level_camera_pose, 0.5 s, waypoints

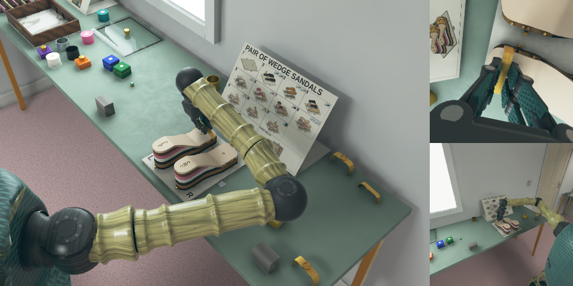R -37 1052 1160, 16 97 20, -74 25 -62, 13. Base. Camera 1138, 0 70 71, 100 0 0
R491763540516597520426525438013 B500500500

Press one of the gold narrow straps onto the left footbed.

R490765541516597520426525438000
